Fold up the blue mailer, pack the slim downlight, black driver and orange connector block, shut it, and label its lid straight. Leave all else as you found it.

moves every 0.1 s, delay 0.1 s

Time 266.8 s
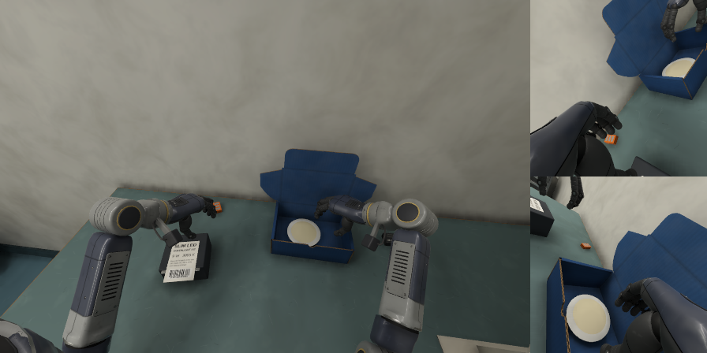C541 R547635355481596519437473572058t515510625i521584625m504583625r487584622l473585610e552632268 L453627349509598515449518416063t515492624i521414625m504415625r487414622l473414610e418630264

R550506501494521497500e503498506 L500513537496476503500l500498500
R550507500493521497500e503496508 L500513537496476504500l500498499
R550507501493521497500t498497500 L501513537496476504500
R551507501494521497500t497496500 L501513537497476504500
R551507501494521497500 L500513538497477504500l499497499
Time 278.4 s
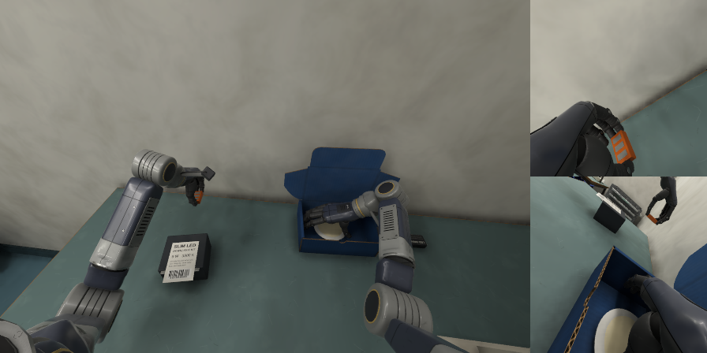C541 R546656361483599502402483514096t513470611i521621614m503621616r487622612l471618591e559619289 L444625372500600500497500400040t515479624i521424625m504425625r487430622l473414610e414618288

R462499503t501502502
R465499503t501503503
R468499503
R472500502
R477500501t500501501
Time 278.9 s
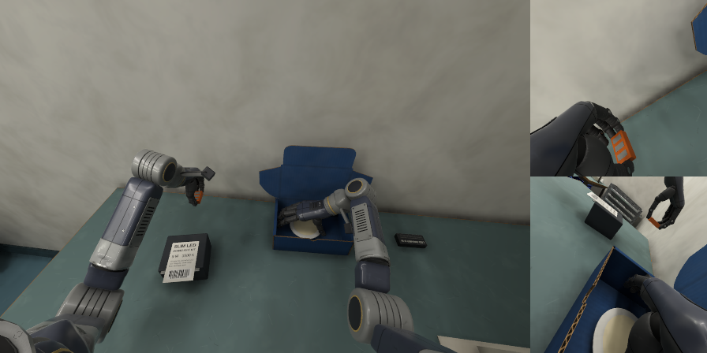C541 R526656364483599502402483514096t515471613i521621614m504622615r487622612l471618591e551620288 L444625372500600500497500400040t515479624i521424625m504425625r487430622l473414610e414618288

R484499501t500500501
R492498500t500501501
R502496498501501500500m500501500
R511492496501503500500t500503502i500495504m500497503r500496503l500496504
R519480493500509500500t500505503i500494504m500495504r500495504l500495505e500505493
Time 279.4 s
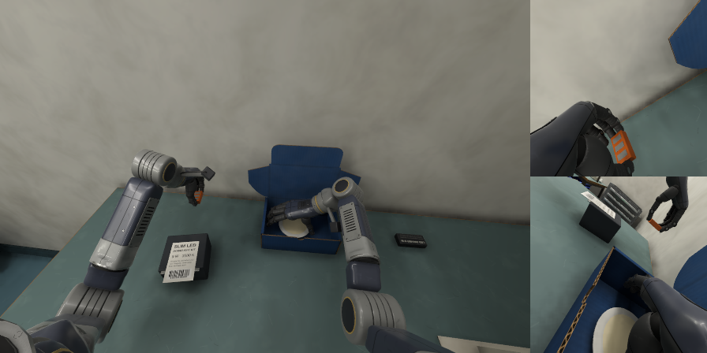C541 R519656364483599503402483514096t515472614i521621614m504622615r487622612l471618591e548620288 L444625372500600500497500400040t515479624i521424625m504425625r487430622l473413610e414618288

R524468491499515499500t500508505i500491506m500491506r500491506l500492507
R524464491499518498500t500510506i500486508m500487508r500488507l500489508
R522465492499520497500m500487506r500487506l501489507
R520466493498522497500t501506503m500494503r500495503
R518468493498521497500t501508503i500496501m500495501r500496501l500498502
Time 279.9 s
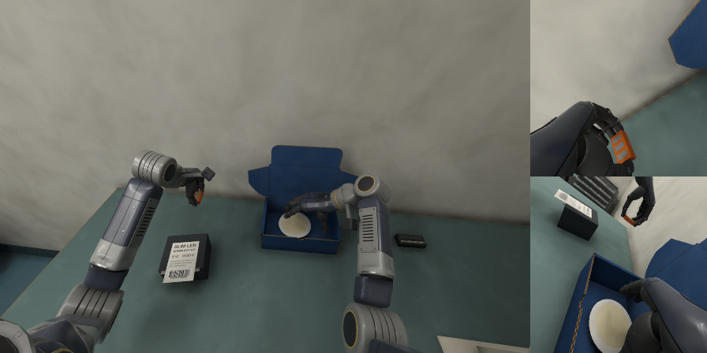C541 R529642361486599506408485537096t515482620i521610623m504610624r487611619l472607600e549624282 L444625372500600500497500400040t515479624i521424625m504425625r487430622l473413610e414618288

R511481495498513498500i500499500m500499500r500498500
R504494498t500502501i500501500m500498500l500502499
Rt500501500i500502499l500499500
Rt500511503i500498501m500496501
R504499499500501500500t500507501i500500499m500496500r500495500l500500501
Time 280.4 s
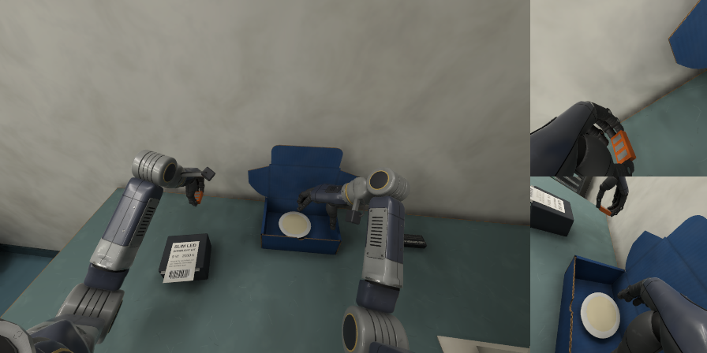C541 R535632359491599506420489559096t515489623i521600626m504604625r487604621l472603603e548625281 L444625372500600500497500400040t515479624i521424625m504425625r487430622l473413610e414618288

R522498498499511499500t500513500i500494499m500488500r500487500l500496503
R542497498498522498500i500492499m500489500r500487500
R551496498498527498500t499508499i500490499m500488500r500488500l500495503
R552496498498527498500i500491500m500495500r500495500l500494503
R551498497498526498500t500504500i500495500m500495500r500495500l500491504
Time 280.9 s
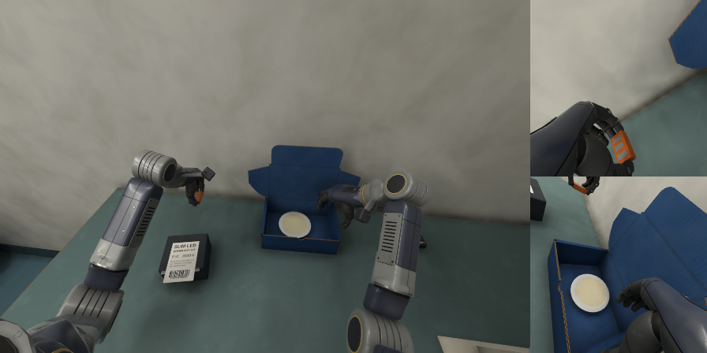C541 R551631359495600505439493579070t515505624i521590625m504590626r487590621l472598605e551626280 L444625372500600500497500400040t515479624i521424625m504425625r487430622l473413610e414618288

R551500497498525498500t500504500i500499500m500499500l500490503
R551506497498520499500t501510500i500498500m500498500
R552511497498515499500t500502500i500499500e508498504
R552513496499513499500t500507500i500494500m500497500
R552513496499512500500t500496500i501500500m499498500
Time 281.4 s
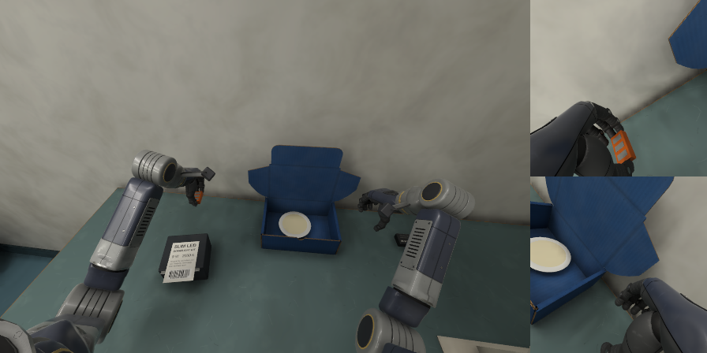C541 R579633358499600502476498597056t515513624i521584625m505586626r488585621l472587609e555626280 L444625372500600500497500400040t515479624i521424625m504425625r487430622l473413610e414618289

R552514496499512500500i500501500
R552514497499513499500t500495500
R552513496499513499500
R548512496500512499500
R529507497500507499500
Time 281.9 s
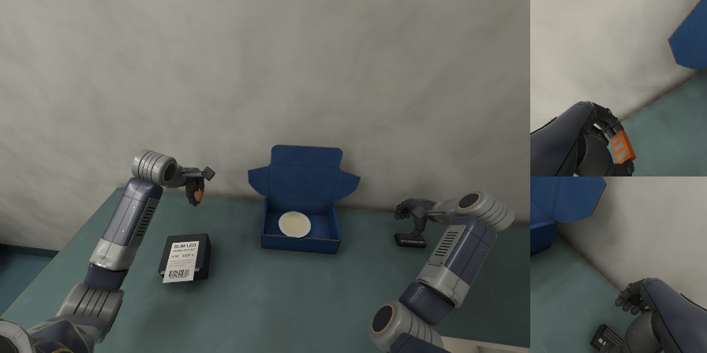C541 R608641357499600500500500600059t515510624i521584625m504584626r488585621l472587609e563623282 L444625372500600500497500400040t515479624i521424625m504425625r487430622l473412610e414618289

R509502498 Lt501485497i499506499m501510497
hold
hold
hold
hold
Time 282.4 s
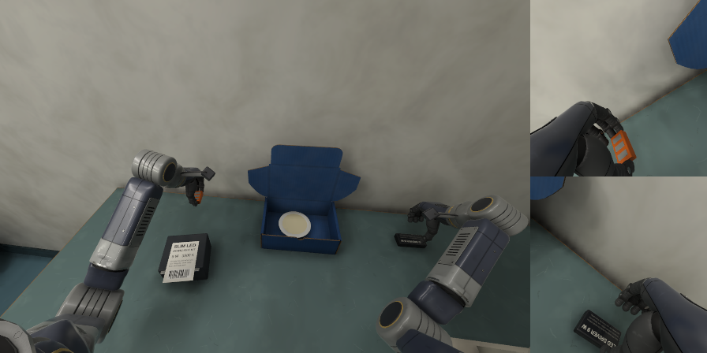C541 R616643356500600500506500600059t515510624i521584625m504584626r488585621l472587609e566622283 L444625372500600500497500400040t516480624i521424625m504425625r487430622l473412610e414618289

R499499500
hold
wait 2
R500517498500501500500
R500534498500502500500t500503500i500497500m500497500r500496500l500496500
R499533498t500505500i500498500m500498500
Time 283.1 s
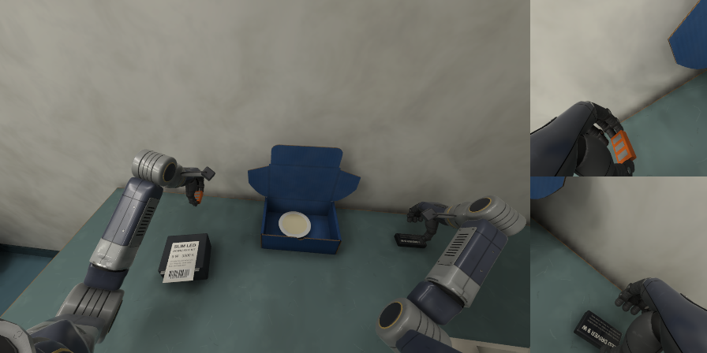C541 R616646356500600500507500600059t515510624i521584625m504584626r487585621l472587609e565623282 L444625372500600500497500400040t516480624i521424625m504425625r487430622l473412610e414618289

R500521499t500503500i500497500m500497500
R500513499t500506500i500497500
R500508499t500499500i500499500
Rt500499500
hold
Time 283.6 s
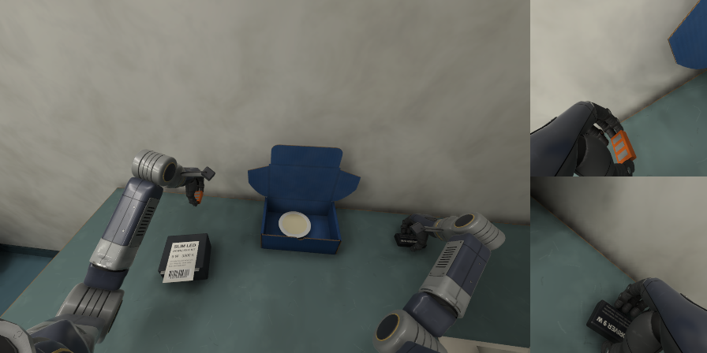C541 R616657356500600500508500600050t515515624i521580625m504581626r488581621l472583609e564626278 L444625372500600500497500400040t516480624i521424625m504425625r487430622l473412609e414618289

Rt500504500i500496500m500495500r500496500l500496500
Rt500505500i500495500m500494500r500495500l500495500
Ri500495500m500494500r500495500l500495500
Rt500504500i500495500m500494500r500495500l500495500 Lt499485497i500506499m500510497
Rt500504500i500495500m500494500r500495500l500495500
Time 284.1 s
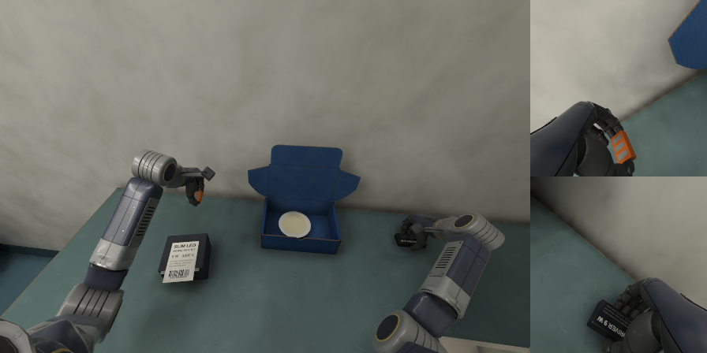C541 R616658356500600500508500600042t515518624i521575626m504575626r488576621l472578609e564626278 L444625372500600500497500400040t516480624i521424625m504425625r487430622l472412609e414618289

Rt500504500i500495500m500494500r500495500l500495500
Rt500499500i500494500m500499500r500495500l500495500
Rt500503499i500498499m500498499r500493500l500494500
Rt500511498i500496499m501497499
Rt501519496i500495498m501495498r500499500
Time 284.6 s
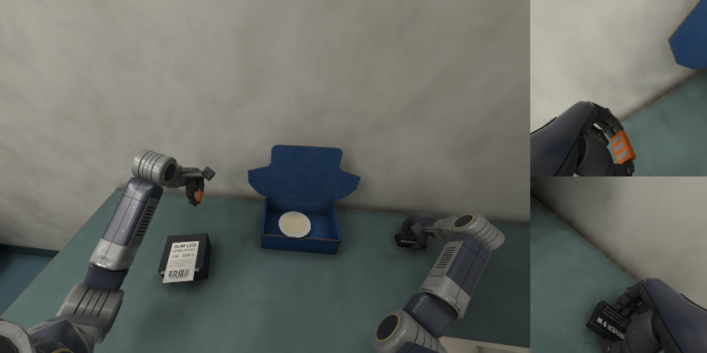C541 R616657356500600500508500600038t515517625i521570626m504570626r488569622l472570609e564626278 L444625372500600500497500400040t515480624i521424625m504425625r487430622l472411609e414618289

Rt501520496i500493498r500498499
Rt500519496i500492498m500495498l500499500
Ri500491498m500494498
R499496499t499517496
R499490499
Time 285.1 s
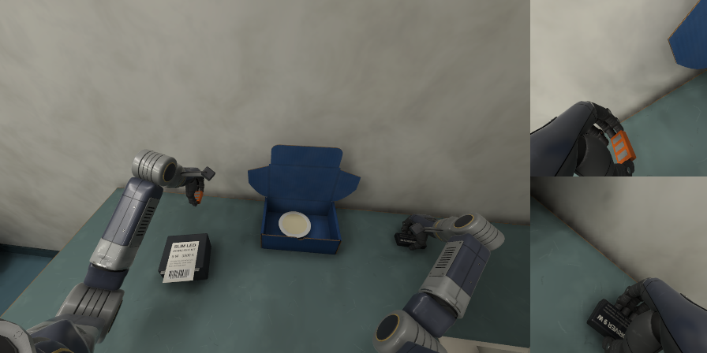C541 R615657356500600500508500600035t516520624i521571625m504570625r487569622l472567609e564626278 L444625372500600500497500400040t515480624i521424625m504425625r487430622l472411609e414618289

R500480499
R500475499
R500482499
hold
hold
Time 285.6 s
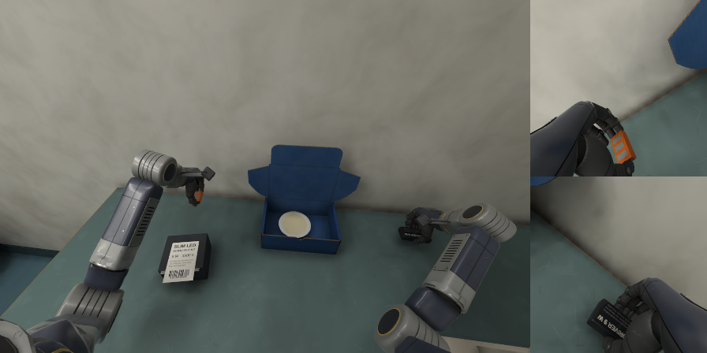C541 R615649356500600500508500600035t516520624i521571625m504570625r487569622l472567609e565624280 L444625372500600500497500400040t515480624i521424625m504425625r487430622l472411609e414618289

R500499499
R497497499500499500500
R479489499501494500500
R460481499501489500500
R451477499500487500500e485502500
R450475500499487500500
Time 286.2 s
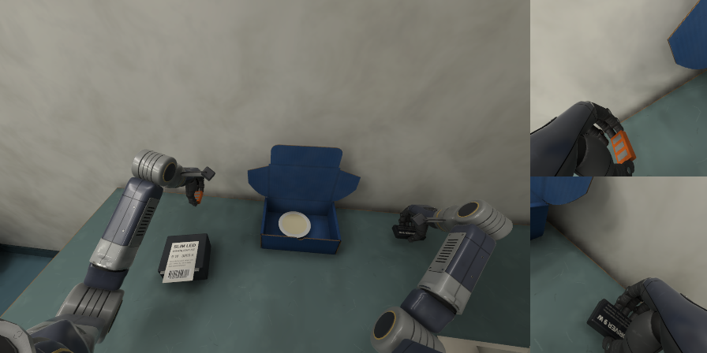C541 R606645356500600501499499600035t516520624i521571625m504570625r487569622l472567609e562626279 L443625372500600500497500400040t515480624i521424625m504425625r487430622l472411609e414618288

R451476500499487500500
R452477499500486501500
R452477499500486501500
R451478500500489500500
R450486504500501500500
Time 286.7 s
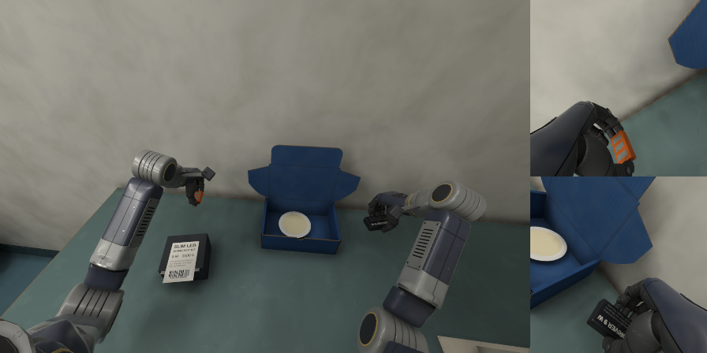C541 R579632356500600500474500596035t516520624i521571625m504570625r487569622l472567609e556626280 L444625372500600500497500400040t515480624i521424625m504425625r487430622l472411609e414618288

R448495509500513501500
R447500511500519501500
R448501511500520500500t498517497r501497499
R448500511500521500500
R448500511500521501500
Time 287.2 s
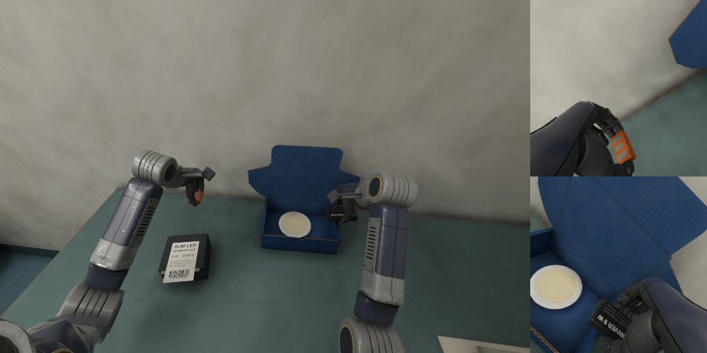C541 R551629360500600500494500600035t516520624i521571625m504570625r487569622l472567609e545627277 L444625372500600500497500400040t515480624i521424625m504425625r487430622l472411609e414618289

R448501511501520501500
R451503511501519500500
R462514509500515500500
R476527507500510500500
R490541506501505501500
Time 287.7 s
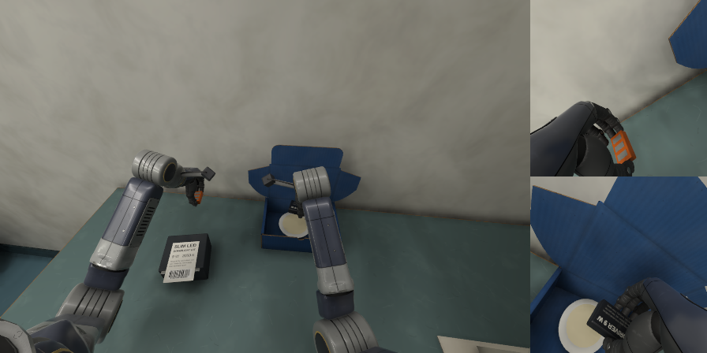C541 R524632367500600500529500596035t515520625i521570625m504570625r488569621l472567609e534624279 L444625372500600500497500400040t515480624i521424625m504425625r487430622l472411609e415618288

R498547504501502501500
R502537501
R502521500
R501510499
R501506499t499514497i500494499m500496499r500498499
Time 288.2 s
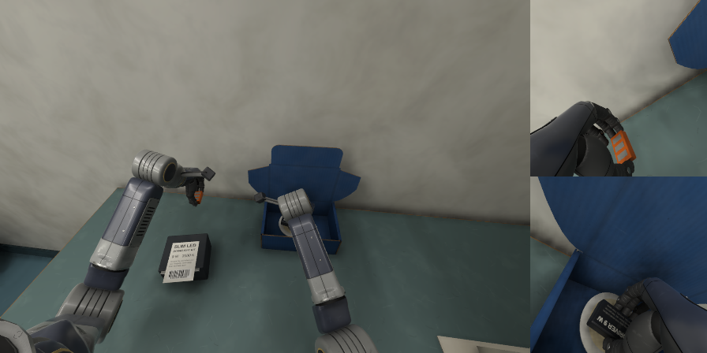C541 R521651369500600500534500594035t515520625i521570625m504570625r488569621l472567609e535628273 L444625372500600500497500400040t515480624i521424625m504425625r487430622l472411609e414618288

Rt500505500i500498500m500499500r500499500
Rt500499500i500501500m500501500r500501500l500501500
Rt500498500i500502500m500502500r500502500l500503500
Rt500497500i500503500m500503500r500504500l500504500
Rt500496500i500504500m500504500r500504500l500505500
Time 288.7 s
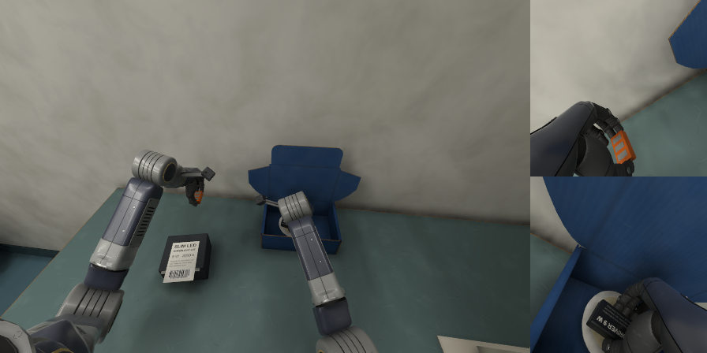C541 R521653369500600500534500594039t515518625i521572625m504571625r488571621l472568609e536628273 L444625372500600500497500400040t515480624i521424625m504425625r487430622l472411609e414618288

Rt500497500i500502500m500504500r500505500l500505500
Rt500499500i500502500m500503500r500504500l500508500
Rt500501500
R501494499
R501486498t500502500i500501500
